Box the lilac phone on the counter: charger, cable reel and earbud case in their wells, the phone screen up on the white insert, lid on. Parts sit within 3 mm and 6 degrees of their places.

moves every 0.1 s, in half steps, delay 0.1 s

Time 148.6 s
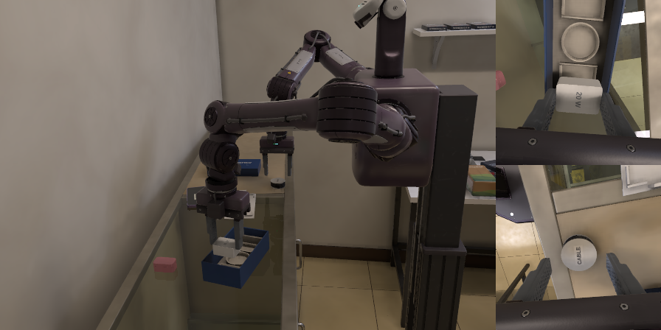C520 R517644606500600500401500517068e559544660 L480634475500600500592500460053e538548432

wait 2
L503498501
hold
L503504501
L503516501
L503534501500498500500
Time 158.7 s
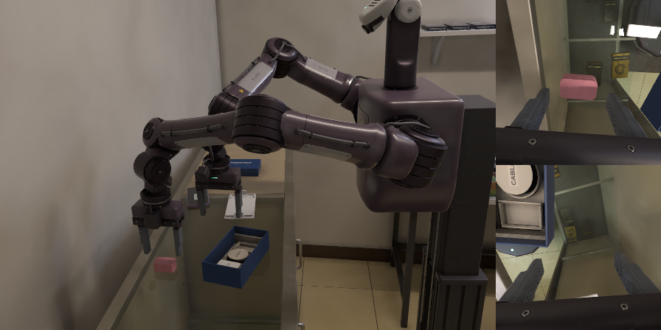C520 R473638525500600499402500520088e521542579 L441644487500600500598500480070e504556448

R468506597501486502500
R468506600500486500500
R468506600500486500500e504514537
R468506600500486500500e503518535
R469506599503484501500e499526532
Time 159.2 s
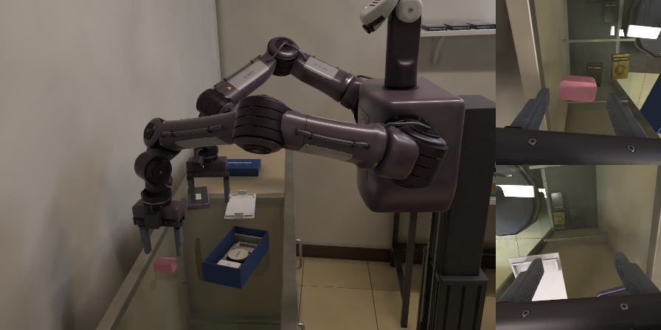C520 R463640553500600499400500506088e524544592 L441644487500600500598500480070e504556448

R469504599503484501500e499526528
R468504597500486500500e496530523
R468506597500486500500
R470506596501486502500
R471504589501486502500e491524500
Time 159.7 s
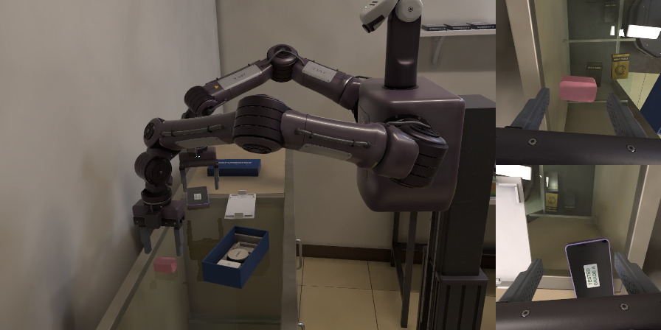C520 R453642580500600500400500492088e525550599 L441644487500600500598500480070e504556448

R479502566501490502500e485528494
R490502540500494500500 L504498498
R498500517
R501498502503498501500
hold
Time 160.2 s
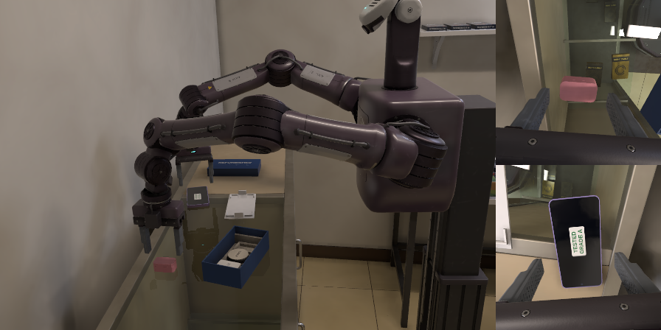C520 R450642591500600500401500486088e524553599 L441644487500600500598500480070e504556448

hold
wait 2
L504500498
R504498495 L504500495
hold
hold
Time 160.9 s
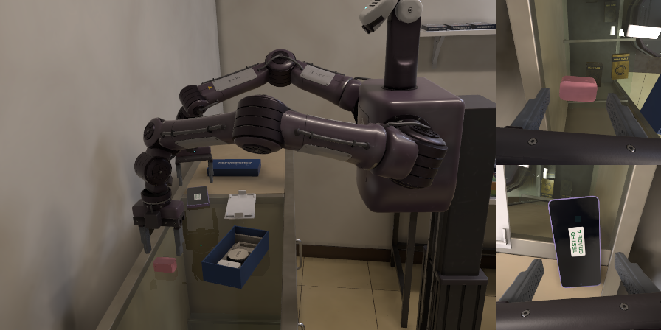C520 R450642590500600500401500486088e524553599 L441644487500600500598500480070e504556447

hold
hold
L504514498
L503528496500498500500
L503530496
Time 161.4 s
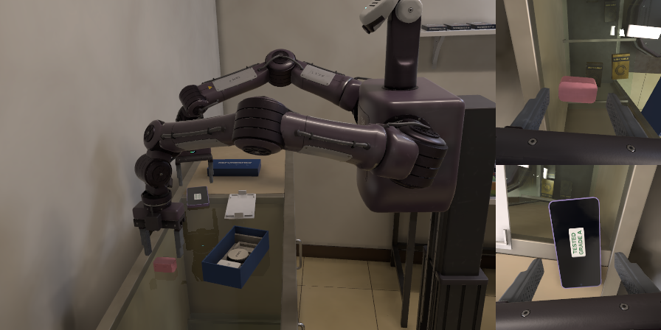C520 R450642590500600500401500486088e524553599 L441647487500600500598500480070e503558447

L501522497500500500477
L504514498
L504506500
L504502498
L504500498
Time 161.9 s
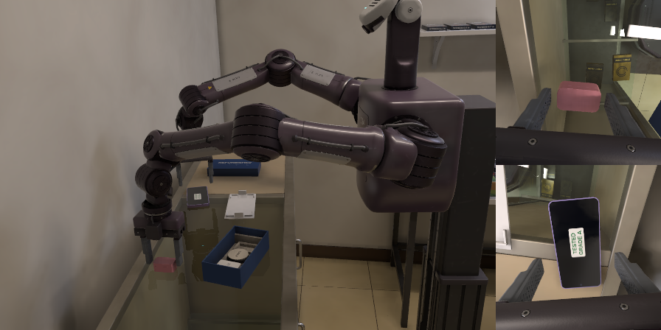C520 R450642590500600500401500486088e524553599 L441651487500600500598500480052e503560448

hold
hold
L504498498500500500495
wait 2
L505484497
L508466498
L522442502502502499500
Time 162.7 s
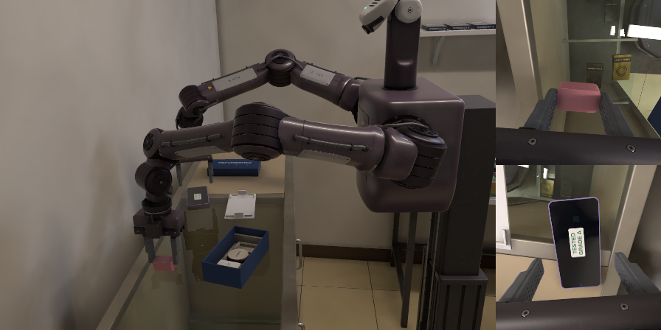C520 R450642590500600500401500486088e524553599 L441648487500600500598500480051e503558447

L541428509502504499500e514456488
L566436517500506500500e519452476
L587458521500510500500e521454472
L596480525500512500500e519466472
L598494526499510498500e513482474
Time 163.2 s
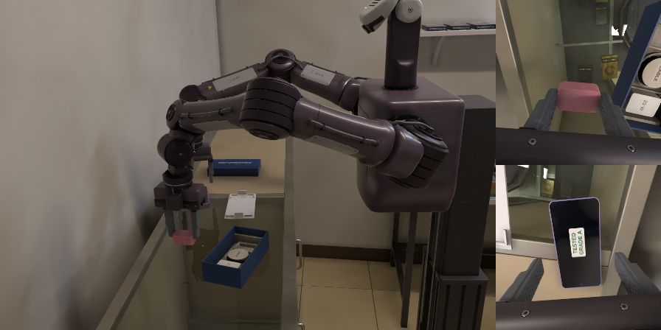C520 R450642590500600500401500486088e524553599 L459634492499600500596501473051e509545438

L599500528499510498500e509492479
L599500528502512499500e508496482
L598500526502512499500
L590498524500510500500
L569498517500508500500e504486507
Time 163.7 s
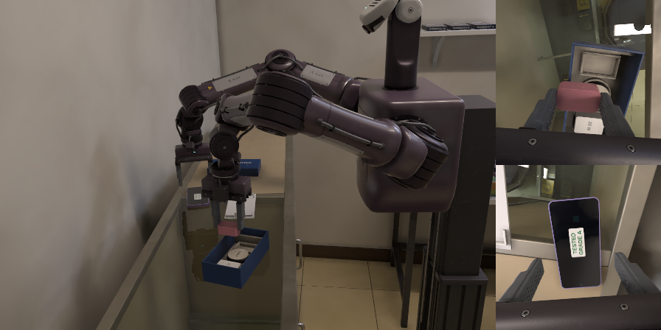C520 R450642590500600500401500486088e523553599 L483634499499600500593501464051e511544433

L542498511e508478511
L521498505501502497500e505486509
L507500501
hold
hold
